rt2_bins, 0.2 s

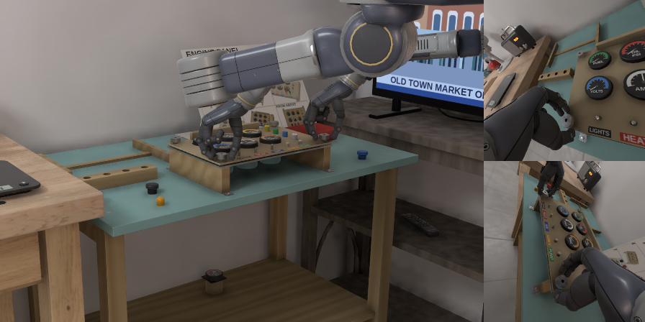R 576 -160 93, 0 0 -100, 59 81 0, 32, tips 16 23 124, 24 70 125, 7 70 126, -10 40 66, -21 39 60. L 576 161 92, 0 0 -100, -81 -59 0, 32, tips 15 -23 124, 23 -70 125, 6 -70 126, -10 -41 66, -21 -39 59. Base. Camera -641 1024 500, 77 -58 -27, -60 -80 1

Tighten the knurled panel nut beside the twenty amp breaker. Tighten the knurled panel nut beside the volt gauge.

0 128 127 128 128 129 190 170 128 128 128 128 128 128 128 128 128 128 128 128 128 128 128 128 127 128 128 128 192 171 128 128 128 128 128 128 128 128 128 128 128 128 128 128 128 128 128 128
